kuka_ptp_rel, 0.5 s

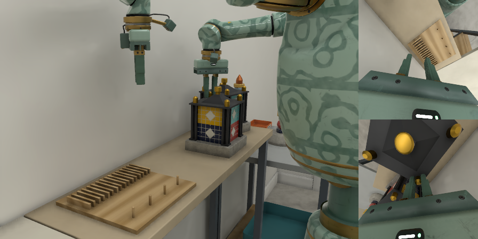R joints 83 -1 -91 49 -127 99 -143, 551 -5 172, 1 0 -100, 30 95 0, 16. L joints 105 69 -104 115 -119 104 -98, 396 337 267, -1 0 -100, -93 36 1, 34. Torso joints 450. Base. Camera -383 701 379, 82 -51 -25, -53 -85 0

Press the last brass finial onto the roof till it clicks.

R: PTP_REL {A1 -0.06, A2 -0.08, A3 -0.08, A4 -0.13, A5 0.00, A6 -0.03, A7 -0.05}
R: GRIP(33.6)
L: PTP_REL {A1 0.02, A2 0.02, A3 0.01, A4 0.05, A5 -0.01, A6 0.02, A7 0.03}
